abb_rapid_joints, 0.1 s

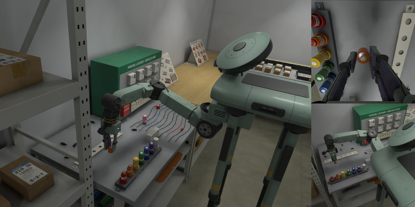R joints 7 107 -82 94 -72 96 -1, 611 347 124, 1 0 -100, 100 0 1, 27. Torso joints 592. Base. Camera -9 1142 857, 40 -81 -43, -88 -48 8
MoveAbsJ [7.3,107.3,-82.5,94.4,-72.4,95.9,-0.7], vmax, fine, tool0;
g_MoveTo 27.1;
Set_torso [591.9];
Set_base [0.0,0.0,0.0];

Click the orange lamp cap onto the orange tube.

MoveAbsJ [6.4,108.5,-80.9,100.6,-69.9,95.1,6.7], vmax, fine, tool0;
g_MoveTo 19.1;
Set_base [0.1,0.0,0.0];
